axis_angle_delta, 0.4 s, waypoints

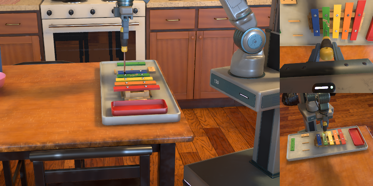R 597 -122 241, 2 0 -100, 25 97 0, 31. Camera 1243 1421 630, -39 -85 -36, -91 42 -1

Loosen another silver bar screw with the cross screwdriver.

position: 0.0 -0.2 -0.6; rotation: 0.02 0.01 1.00 21.3; gripper: 0.0
